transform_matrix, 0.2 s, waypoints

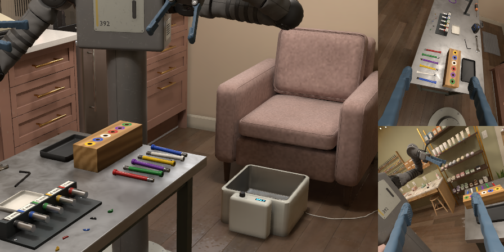R 398 -251 309, 1 100 -7, 95 -3 -32, 124. L 453 241 342, 63 -26 -73, -29 -95 9, 119. Camera 2224 533 668, -94 -12 -32, -14 99 1
right matrix: 0.323 0.946 0.013 0.398 0.062 -0.034 0.998 -0.251 0.944 -0.322 -0.069 0.309; gripper: 0.124
left matrix: 0.721 -0.289 0.630 0.453 -0.156 -0.953 -0.258 0.241 0.675 0.088 -0.733 0.342; gripper: 0.119

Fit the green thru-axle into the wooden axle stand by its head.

left matrix: 0.748 -0.135 0.649 0.483 -0.054 -0.988 -0.143 0.233 0.661 0.072 -0.747 0.318; gripper: 0.079
